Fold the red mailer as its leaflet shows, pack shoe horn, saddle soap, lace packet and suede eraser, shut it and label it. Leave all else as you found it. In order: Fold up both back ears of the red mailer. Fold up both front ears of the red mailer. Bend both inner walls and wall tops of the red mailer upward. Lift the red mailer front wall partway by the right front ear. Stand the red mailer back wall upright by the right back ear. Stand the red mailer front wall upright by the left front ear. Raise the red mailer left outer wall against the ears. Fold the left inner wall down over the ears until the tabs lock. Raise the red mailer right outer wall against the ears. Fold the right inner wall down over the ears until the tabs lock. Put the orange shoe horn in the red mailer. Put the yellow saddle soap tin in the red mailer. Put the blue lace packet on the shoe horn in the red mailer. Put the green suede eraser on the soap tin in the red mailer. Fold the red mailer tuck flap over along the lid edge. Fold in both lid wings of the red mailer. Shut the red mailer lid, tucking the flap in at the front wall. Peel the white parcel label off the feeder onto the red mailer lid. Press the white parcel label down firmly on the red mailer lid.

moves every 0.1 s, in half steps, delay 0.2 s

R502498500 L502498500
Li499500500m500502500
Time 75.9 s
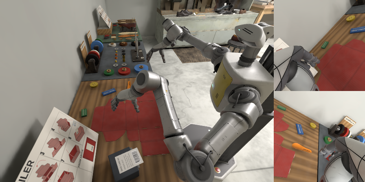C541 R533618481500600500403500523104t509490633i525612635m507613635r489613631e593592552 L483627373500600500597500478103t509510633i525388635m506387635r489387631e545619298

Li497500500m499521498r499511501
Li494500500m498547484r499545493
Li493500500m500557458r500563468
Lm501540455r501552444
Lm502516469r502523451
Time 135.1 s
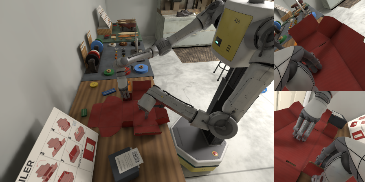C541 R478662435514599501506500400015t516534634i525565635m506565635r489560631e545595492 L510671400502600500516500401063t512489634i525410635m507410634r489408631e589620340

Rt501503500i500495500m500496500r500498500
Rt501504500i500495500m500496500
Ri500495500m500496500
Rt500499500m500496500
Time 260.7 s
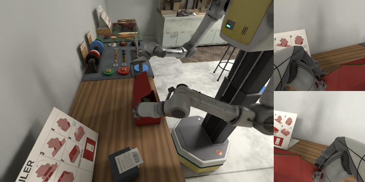C541 R494628446488585449403480490004t517540634i525559636m507562635r489559631e602612513 L501628367478585548598520509001t517461635i525444636m506444636r489444631e624606337

Rt502518492i498489495m500496498r500498499 Lt504466484i495520490m499510494
Rt503528486i497483493m499492497r500496498 Lt504468485r500506497
R504498502498504500500t504531485i496481492m499492497r500495498 L504498500500498500500t504468485
R508498500496514500500t503530485r500495498e515508485 L510500503502486500500t503468485
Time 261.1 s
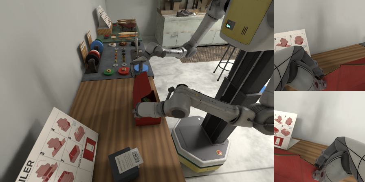C541 R494628446488585449403480490000t517542634i525557635m507560634r489556631e602612513 L501628367478585548598520509000t517459634i524446635m506445635r488447632e624606337

R514500501494526498500t503530485e525512475 L514500505504474498500t503468485r501503499
R518502501494534496500t503530485r500495498e532514468 L516500505506466498500t503468485
R518502499494536496500t503530485e530512461 L516500507506464498500t503468485
R516502497494534496500t503530485e528510461 L514502509506464498500t503468485i495518491
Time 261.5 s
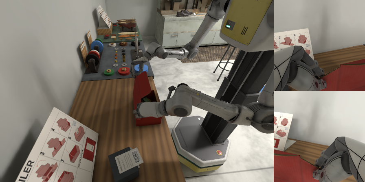C541 R495628446483584448402481500000t517543634i524556635m506557634r489556631e605614510 L502628367474584547596519519000t517459634i525446635m506445635r488449631e626609342

R514502497494534496500t503530485e522508461 L511502511506466496500t503468485r500504498e510520571
R512502495494536496500t503530485r500494497e518506461 L513502511508466496500t503468485e509514555
R514502491494536496500t503530485e514504461 L511500511508464496500t503468485e508510548
R513500489494534494500t503530485m500495497e506502462 L511500513506464496500t503468485i494517492e504508546
